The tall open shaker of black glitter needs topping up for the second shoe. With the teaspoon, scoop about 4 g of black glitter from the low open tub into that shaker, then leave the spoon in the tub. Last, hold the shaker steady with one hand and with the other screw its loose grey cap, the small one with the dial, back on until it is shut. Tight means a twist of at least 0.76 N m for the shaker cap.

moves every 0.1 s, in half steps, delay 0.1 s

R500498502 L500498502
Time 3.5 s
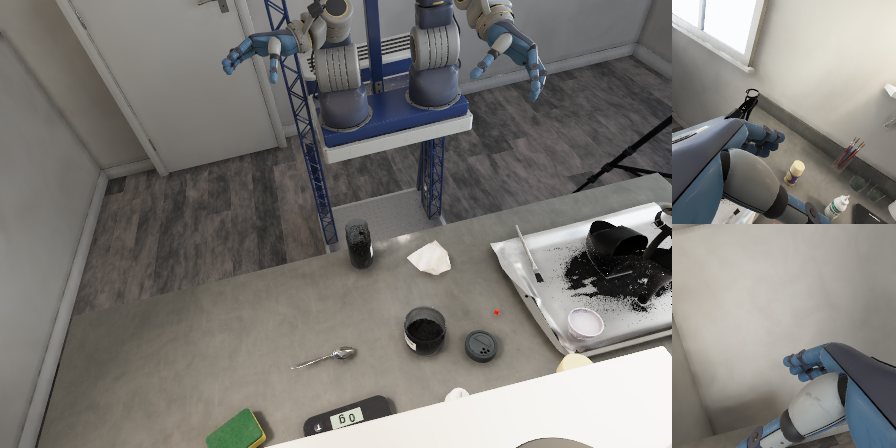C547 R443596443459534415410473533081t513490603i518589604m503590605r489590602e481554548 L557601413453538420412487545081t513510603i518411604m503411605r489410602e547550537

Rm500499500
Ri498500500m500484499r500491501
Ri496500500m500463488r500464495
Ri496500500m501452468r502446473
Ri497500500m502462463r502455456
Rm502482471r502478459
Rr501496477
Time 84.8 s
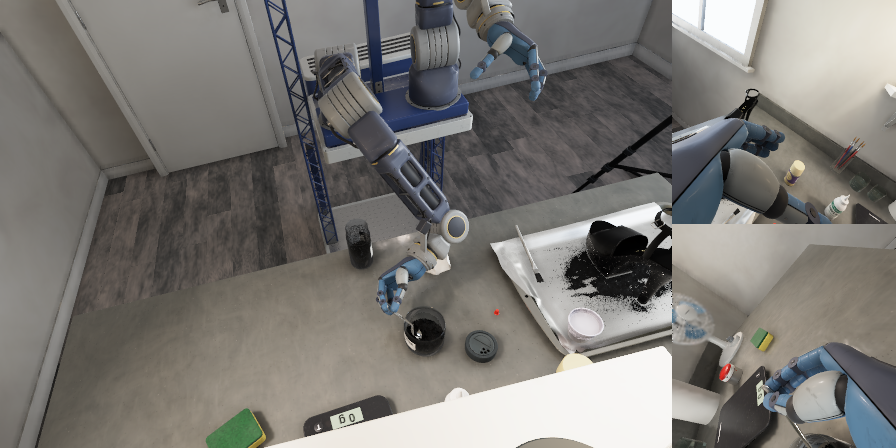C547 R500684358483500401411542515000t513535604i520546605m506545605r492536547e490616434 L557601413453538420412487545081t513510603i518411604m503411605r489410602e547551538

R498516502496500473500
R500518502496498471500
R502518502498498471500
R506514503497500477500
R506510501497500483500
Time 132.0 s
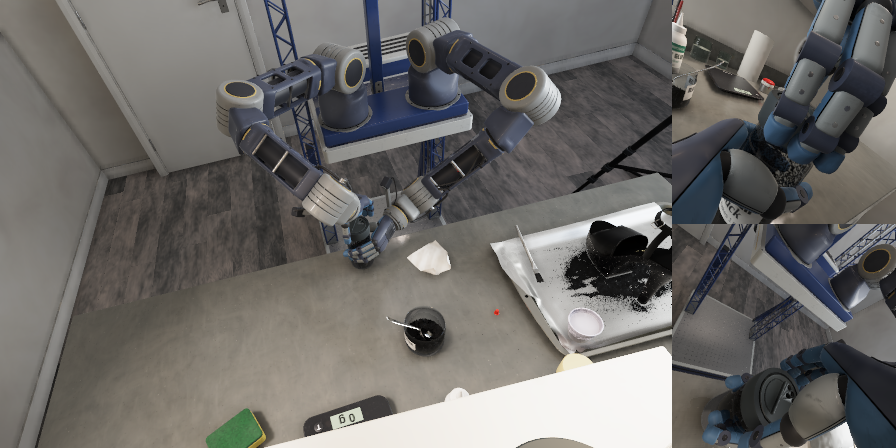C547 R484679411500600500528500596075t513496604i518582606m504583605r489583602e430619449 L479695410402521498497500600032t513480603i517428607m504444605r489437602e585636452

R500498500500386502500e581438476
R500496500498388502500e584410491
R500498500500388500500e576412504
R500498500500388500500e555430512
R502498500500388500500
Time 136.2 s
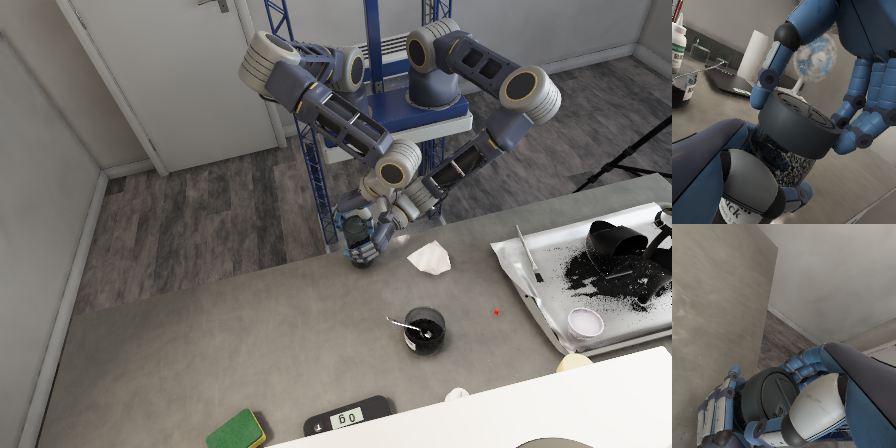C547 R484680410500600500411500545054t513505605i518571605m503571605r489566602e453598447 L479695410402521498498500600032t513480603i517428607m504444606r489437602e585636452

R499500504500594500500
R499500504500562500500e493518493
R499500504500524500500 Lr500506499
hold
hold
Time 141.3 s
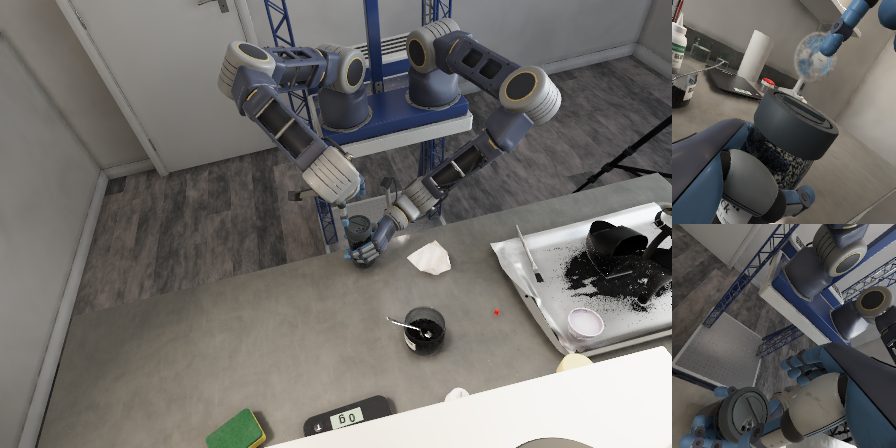C547 R482663411501600500514500599075t513496605i518583606m503583606r489584602e439601452 L479695410402521498498500600041t513485603i517419606m504444605r490436601e585636452

R467448505500436502500e513476508 Lt501525499i501492497m500471500
R461452506500436500500e517458519 Lt500525495i501491497m500480500r500486500
R453458505500436500500e524440530 Lt500515494i501491497r500494499
R448466506500438500500e524434538 Li500495499
R448476506500444500500e520440542 Lt501498501i500501500
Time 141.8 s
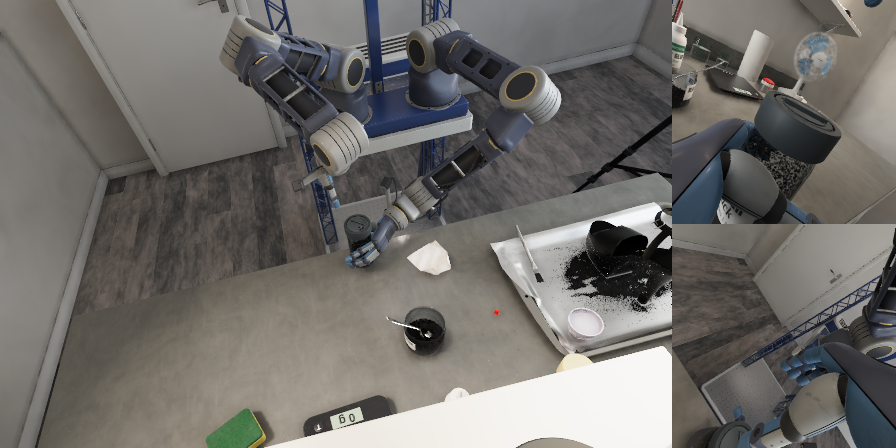C547 R472650412500600500457500590075t513496605i518583606m503583606r489584602e443590456 L479695410402521498498500600081t513517600i518409603m504412606r489413602e585636452

R448482506500450500500e516448541 Lt502494503r500499500
R453486505500458500500e513458536 Lt501491505
R463490504500466502500e510468530 Lt499494503
R479496503498480502500e506482515
Re501494504 Li500501501
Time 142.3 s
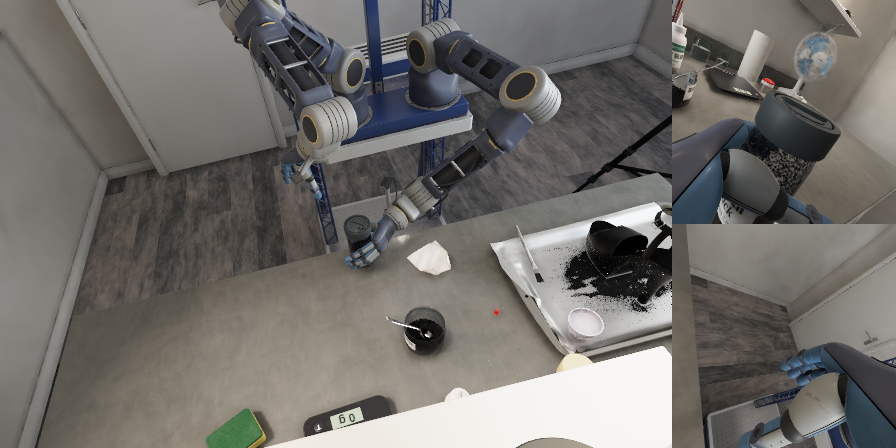C547 R460647412500600500425500566075t513496605i518583606m503583606r489584602e447577467 L479695410402521498498500600081t513511603i518411604m504411606r489411602e585636452

R498498502500500500500
Lt499499500
hold
hold
hold
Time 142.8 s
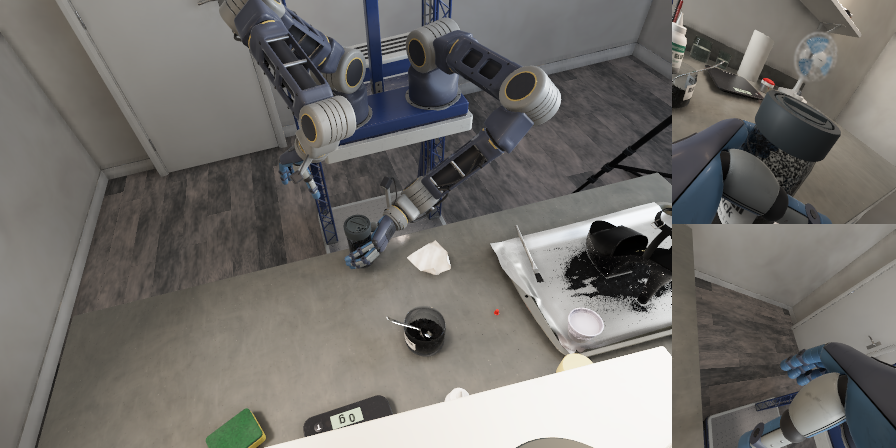C547 R460647412500600500425500566075t513496605i518583606m503583606r489584602e447577467 L479695410402521498498500600081t513509603i518412605m504411606r489411602e585636452

hold
L510496503
L522494503
L534490503
L542488502
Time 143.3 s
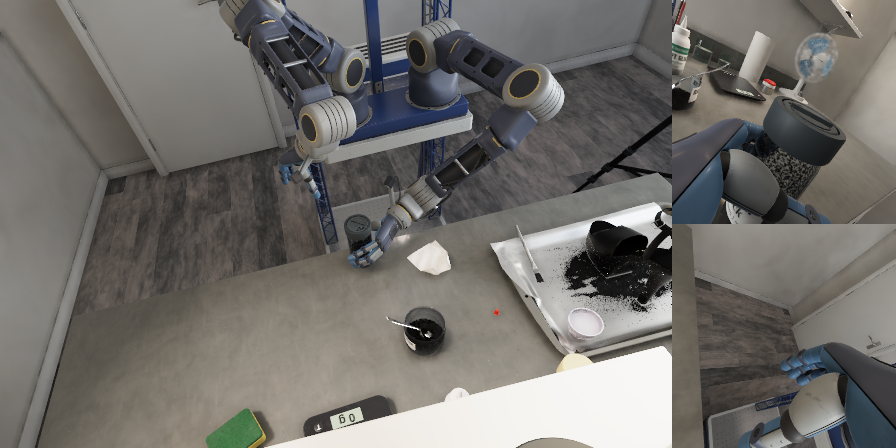C547 R460647412500600500425500566075t513496605i518583606m503583606r489584602e447577467 L483694410402521498498500600081t512509603i518412605m504411606r489411602e588635454

L546488501
L546488503
L546486503
L548484503
L550476502
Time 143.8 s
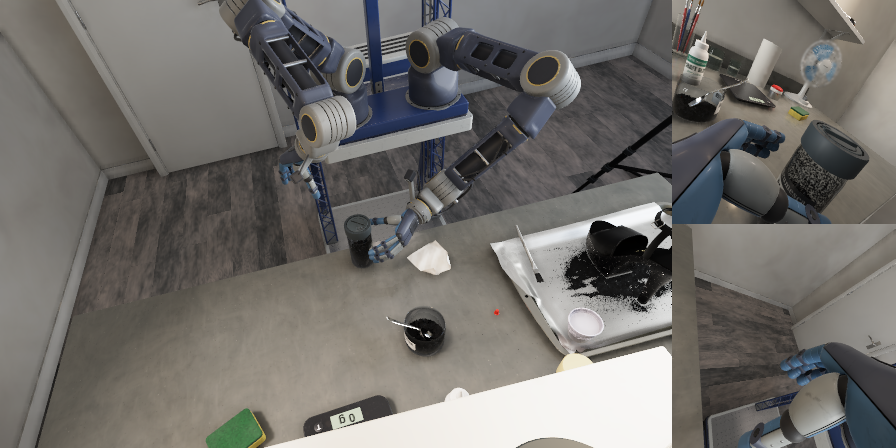C547 R460647412500600500425500566075t513496605i518583606m503583606r489584602e447577467 L494691411402521498497500600081t512509603i518412605m504411606r489411602e597632459

L552466502
L556454503
L556448503
L546454503e532466539
L532466503e520476527
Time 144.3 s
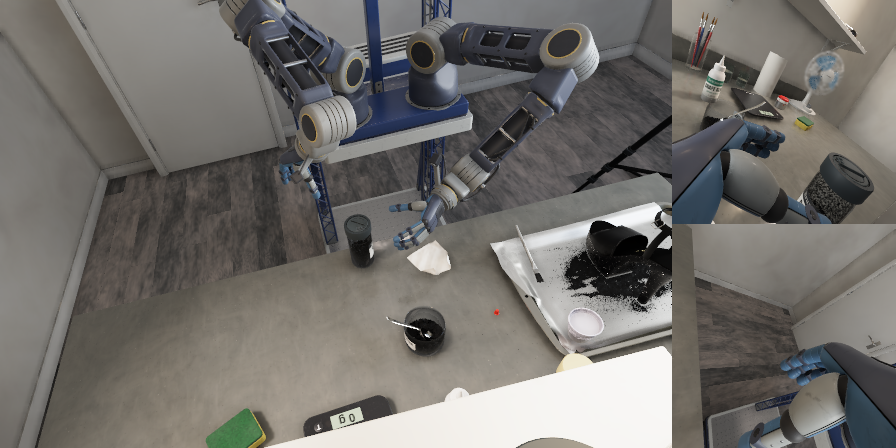C547 R460647412500600500425500566075t513496605i518583606m503583606r489584602e447577467 L510680411402521497497500600081t512509603i518412605m504411606r489411602e610623471

L518482503
L506492503
hold
hold
hold
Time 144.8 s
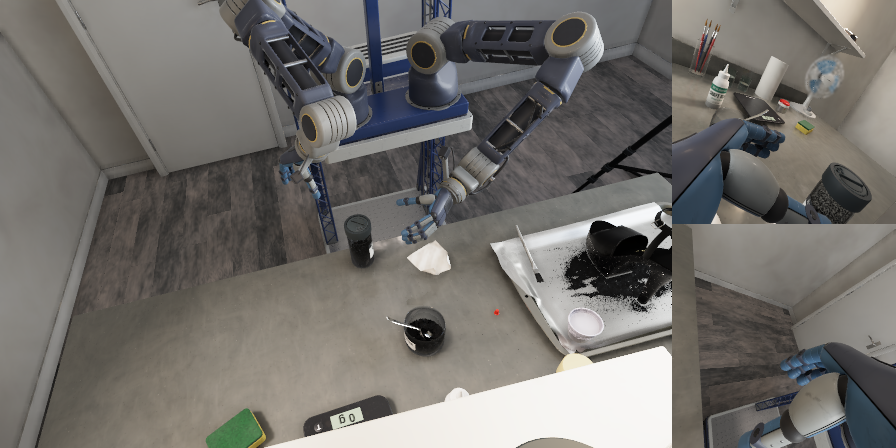C547 R460647412500600500425500566075t513496605i518583606m503583606r489584602e447577467 L512678411402521498497500600081t512509603i518412605m504411606r489411602e611621474

hold
hold
hold
hold
L500498502
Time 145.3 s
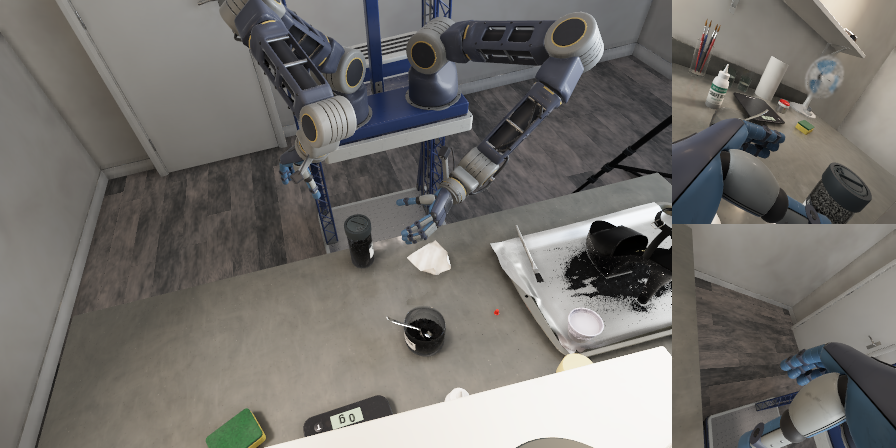C547 R460647412500600500425500566075t513496605i518583606m503583606r489584602e447577467 L512678411402521498497500600081t512509603i518412605m504411606r489411602e611621473

done
